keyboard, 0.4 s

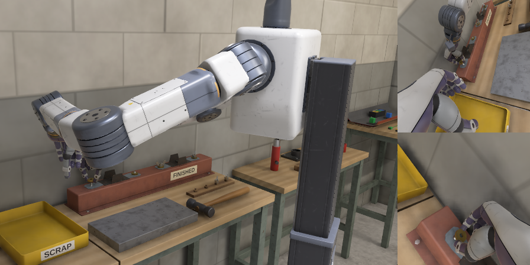R -355 569 1424, 0 100 0, -92 0 39, 10, tips 15 29 124, 15 63 125, 7 45 63, -10 43 56, -22 42 50. L -340 431 1149, 0 100 0, -2 0 -100, 64, tips 15 -8 124, 21 -86 126, 4 -86 126, -13 -86 122, -28 -88 109. Base. Camera 669, 1 26 97, 100 -5 0

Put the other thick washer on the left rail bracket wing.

R> f5 x10
